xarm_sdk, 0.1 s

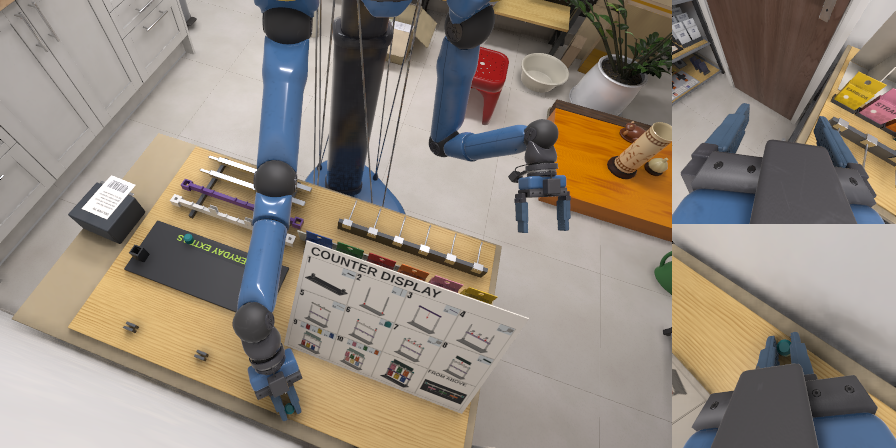R 859 -252 882, 66 25 -71, 35 -94 -1, 20. L 516 380 987, 86 0 -50, 0 -100 0, 94. Base. Camera 898 -205 1763, -47 9 -88, 9 99 5
right.set_servo_cartesian([859.2, -252.0, 882.5, -179.5, -44.7, 20.1])
right.set_gripper_position(185)
left.set_servo_cartesian([515.9, 380.3, 986.6, 180.0, -59.8, 0.1])
left.set_gripper_position(850)
base.move(0.0, 0.0, 0.0)

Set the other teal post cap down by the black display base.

right.set_servo_cartesian([860.4, -252.4, 888.0, -179.5, -44.7, 20.1])
right.set_gripper_position(0)
left.set_servo_cartesian([516.0, 380.3, 986.6, 180.0, -59.7, 0.1])
